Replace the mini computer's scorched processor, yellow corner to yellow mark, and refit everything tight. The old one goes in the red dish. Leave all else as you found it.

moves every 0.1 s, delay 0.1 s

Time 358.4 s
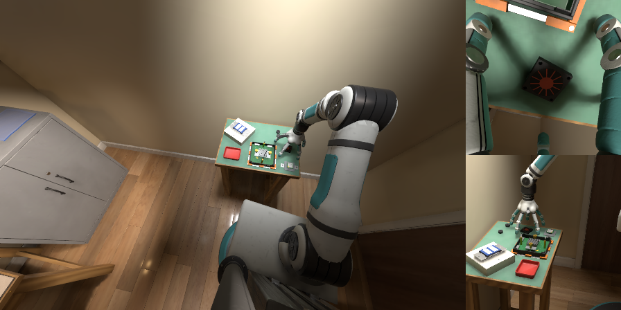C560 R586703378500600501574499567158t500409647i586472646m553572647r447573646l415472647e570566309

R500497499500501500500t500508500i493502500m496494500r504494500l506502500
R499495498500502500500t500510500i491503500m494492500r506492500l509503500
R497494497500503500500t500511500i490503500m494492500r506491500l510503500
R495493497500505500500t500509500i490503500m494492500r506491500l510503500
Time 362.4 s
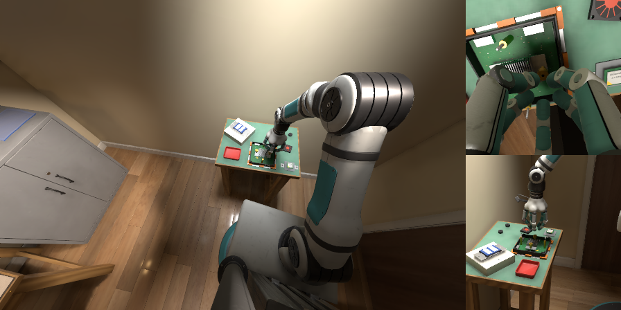C560 R555687365500600500524500403025t500479646i519494647m512516646r488516646l481494647e554549296

R500500499
hold
hold
R501506499
R501513500
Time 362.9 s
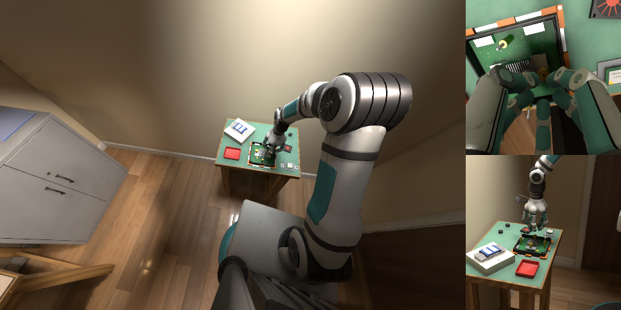C560 R555688365500600500523500403025t500479646i519494647m512516646r488516646l481494647e554550296

R501519500
R501520499
R501517499
R501511499
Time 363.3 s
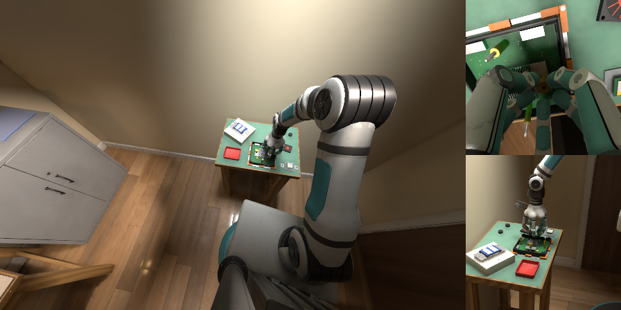C560 R555696365500600500523500403025t500479646i519494647m512516646r488516646l481494647e554554301

R501505499
R501501499
hold
Rt500503500i496501500m499498501r502498500l503501500
Rt500504500i495502500m498497501r503496500l505501500
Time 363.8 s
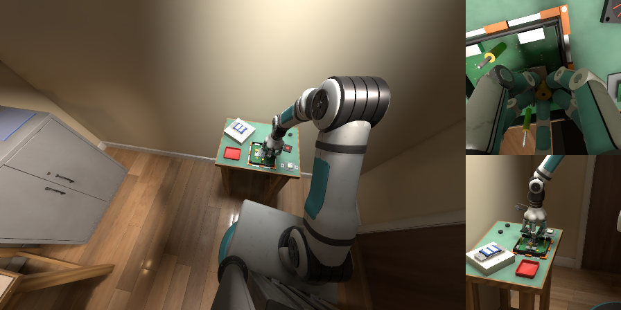C560 R555699365500600500523500403025t500480646i519494647m512516646r488516646l481494647e554555303

Rt500504500i494502499
Rt500504500i494502499m496495499r503496500l505501500
Rt500504501i495502500m496495500r500500499l500501500
Rt500504501i499500500m499499500r500500499l500500499
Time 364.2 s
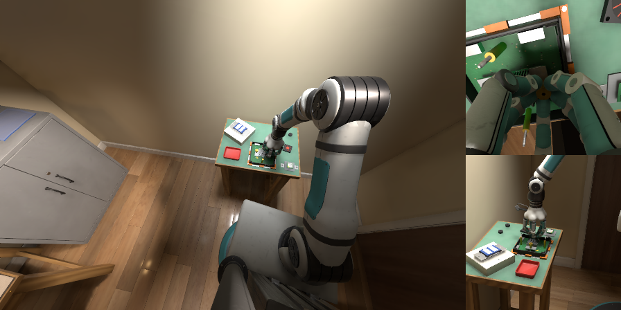C560 R555699365500600500523500403017t500484646i514496647m510514647r490514647l485495647e554555303

Rt500501500i498501499m498498499r501498499l502501499
Rt500505496i490503494m494491494r507491495l511503495
Rt500511493i483506489m489485489r512484490l518506490
Rt500515491i478507485m486481485r514481486l523508486
Rl521508486
Rt500513492
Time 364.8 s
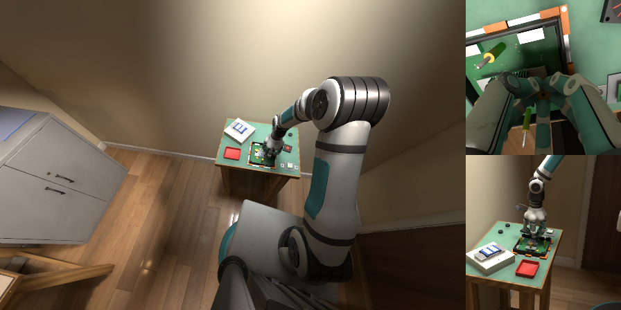C560 R555699365500600500523500403012t500487646i512496646m509511647r491512646l487494646e554555303

Rm485483486l520509486
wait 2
R500499499500492500500
R500499499500485500500
R500499498500481500500r514483487l520510486
R500499498500481500500l519511487
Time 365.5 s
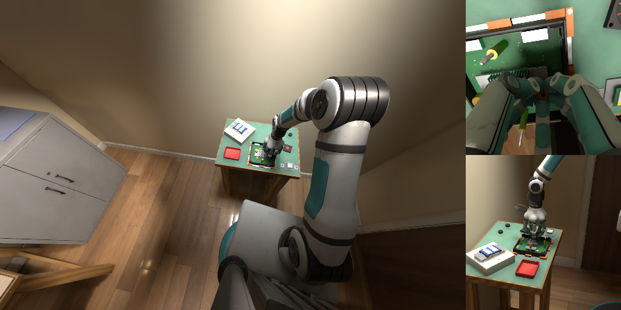C560 R555699365500600500533500406012t500487646i512497646m508512647r490512646l487494646e554555303

R500499498500481501500
R501499498500482501500i479503487m488481486r517485487l519512487
R501499498500488500500
R501499499500494500500i478501487m490480486r519487487l518514487
